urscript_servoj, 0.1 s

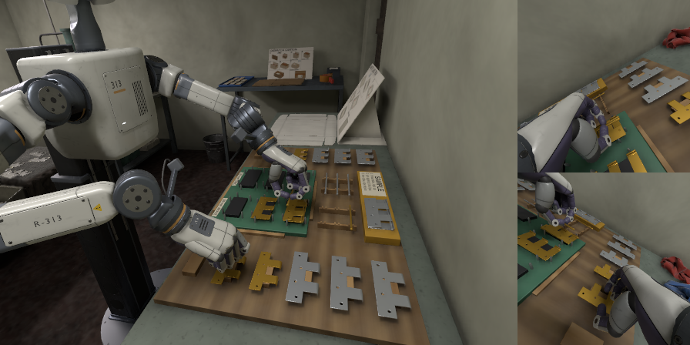R joints 14 73 -26 123 57 -53 45, 476 -296 886, -1 25 -97, 100 5 0, 13, tips 17 27 107, 17 67 108, 6 43 74, -10 40 66, -21 39 59. L joints 64 8 -72 90 28 -76 76, 590 -116 918, 7 -25 -97, -99 7 -9, 0, tips 18 -38 106, 19 -53 108, 6 -43 67, -10 -40 59, -21 -40 54. Torso joints 678. Base. Camera 669 -704 1296, -23 86 -45, 97 22 -6
servoj([0.2466, 1.2789, -0.4497, 2.1412, 0.9906, -0.9192, 0.7856]) # right
rq_move(221) # right
set_thumb([0.017, 0.027, 0.107]) # right
set_index([0.017, 0.067, 0.108]) # right
set_middle([0.006, 0.043, 0.074]) # right
set_ring([-0.010, 0.040, 0.066]) # right
set_little([-0.021, 0.039, 0.059]) # right
servoj([1.1129, 0.1410, -1.2632, 1.5781, 0.4826, -1.3322, 1.3199]) # left
rq_move(255) # left
set_thumb([0.018, -0.038, 0.106]) # left
set_index([0.019, -0.053, 0.108]) # left
set_middle([0.006, -0.043, 0.067]) # left
set_ring([-0.010, -0.040, 0.059]) # left
set_little([-0.021, -0.040, 0.054]) # left
set_torso([0.678])
set_base([0.000, 0.000, 0.0000])

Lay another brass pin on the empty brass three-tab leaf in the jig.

servoj([0.2475, 1.2774, -0.4505, 2.1412, 0.9888, -0.9211, 0.7857]) # right
set_little([-0.021, 0.040, 0.060]) # right
servoj([1.0786, 0.1631, -1.2946, 1.7126, 0.4494, -1.4070, 1.3939]) # left
set_thumb([0.018, -0.043, 0.103]) # left
set_index([0.020, -0.048, 0.106]) # left
set_middle([0.006, -0.043, 0.065]) # left
set_ring([-0.010, -0.041, 0.057]) # left
set_little([-0.021, -0.041, 0.052]) # left
set_base([0.000, 0.000, -0.0001])
